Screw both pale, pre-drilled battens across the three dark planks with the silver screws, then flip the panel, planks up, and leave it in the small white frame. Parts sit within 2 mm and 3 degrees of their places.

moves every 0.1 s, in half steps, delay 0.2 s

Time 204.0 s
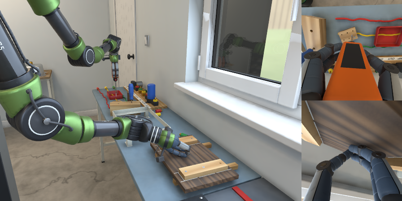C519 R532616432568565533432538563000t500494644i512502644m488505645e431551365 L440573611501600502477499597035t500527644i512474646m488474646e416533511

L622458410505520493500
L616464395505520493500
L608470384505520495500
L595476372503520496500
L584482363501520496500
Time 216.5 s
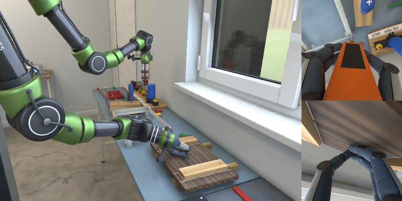C519 R532616432568566533432538563000t500494645i512502644m488505646e431551365 L488571573499600490504510599035t500527644i512474646m488474646e432535498

L412502623504480503500
L401508613506480501500
L391514602508480501500
L384520592510480499500
L381526580510480499500
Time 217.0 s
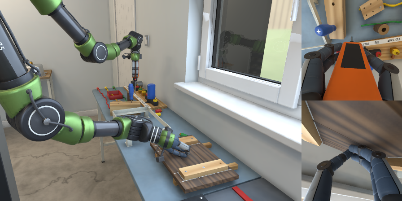C519 R532616432568566533432538563000t500494645i512502644m488505646e431551365 L468573601499600492489508599035t500527644i512474646m488474646e428527513

L385530566510482499500
L402532549510486499500
L425532532508490499500
L456534514
Rt500501499 L479532503
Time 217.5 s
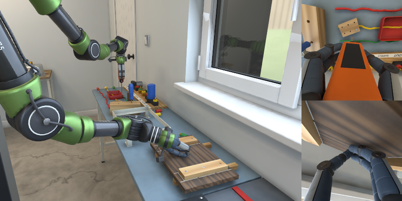C519 R532616432568565533432538563000t500494645i512502644m488505646e431551365 L444580616500600499476501597035t500527644i512474646m488474646e418526519

L494520499
L498506498502500500500
hold
hold
hold
